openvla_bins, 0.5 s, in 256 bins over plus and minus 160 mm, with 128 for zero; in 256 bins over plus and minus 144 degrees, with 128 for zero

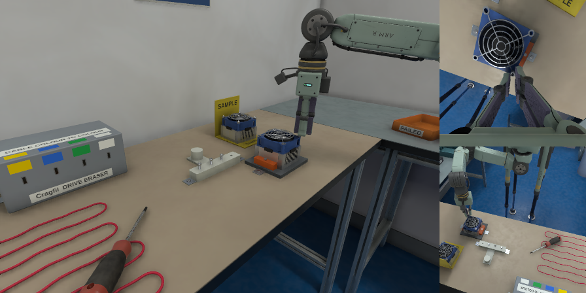R 220 -47 680, -1 92 39, 38 -36 85, 9. Base. Camera 1128, 1 -92 -40

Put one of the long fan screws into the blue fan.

127 129 127 128 140 133 13 128 128 128
